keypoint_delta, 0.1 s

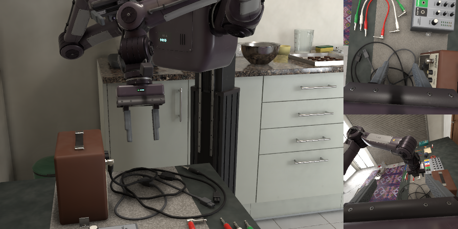R -147 54 1202, 47 27 -84, -88 25 -41, 110. L -70 320 907, 7 93 -35, -98 -1 -21, 52. Camera 505, 0 28 96, 100 0 0

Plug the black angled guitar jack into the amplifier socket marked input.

R498501500499499499499499499 L509483510479501495520500504
